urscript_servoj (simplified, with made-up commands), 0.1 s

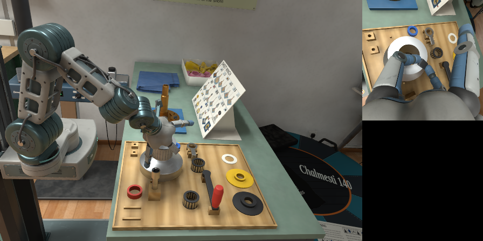R joints 90 -76 8 126 -40 20 65, 460 -55 986, 41 52 -75, 60 -77 -21, 20, tips 0 -19 157, 108 0 151, 0 20 157, -109 0 150. Torso joints 582. Base. Camera 374 -851 1550, 13 86 -50, 99 -9 10
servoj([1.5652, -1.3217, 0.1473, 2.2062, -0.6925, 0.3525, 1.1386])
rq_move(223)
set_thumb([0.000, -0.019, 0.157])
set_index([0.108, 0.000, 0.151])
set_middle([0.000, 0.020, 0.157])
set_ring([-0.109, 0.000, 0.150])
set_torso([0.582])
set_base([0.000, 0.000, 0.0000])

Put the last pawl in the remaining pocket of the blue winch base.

servoj([1.5158, -1.3267, 0.1117, 2.1630, -0.6353, 0.4580, 1.1997])
rq_move(247)
set_thumb([0.000, -0.013, 0.154])
set_index([0.105, 0.000, 0.153])
set_middle([0.000, 0.011, 0.153])
set_ring([-0.109, 0.000, 0.151])
set_base([0.000, 0.000, -0.0001])
